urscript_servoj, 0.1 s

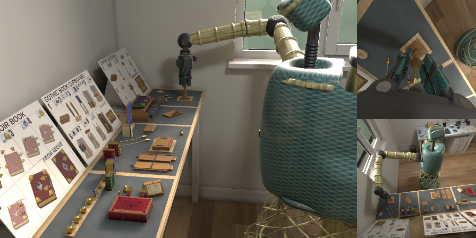R joints 140 57 35 94 -66 -78 152, 743 -500 104, 1 0 -100, -76 65 -1, 30. Torso joints 457. Base. Camera -57 1329 658, 39 -85 -36, -91 -42 -1
servoj([2.4370, 0.9941, 0.6063, 1.6369, -1.1483, -1.3600, 2.6581])
rq_move(186)
set_torso([0.457])
set_base([0.000, 0.000, 0.0000])

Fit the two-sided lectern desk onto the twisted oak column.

servoj([2.4397, 0.9934, 0.6066, 1.6358, -1.1461, -1.3625, 2.6584])
rq_move(170)
set_base([0.000, 0.000, -0.0002])
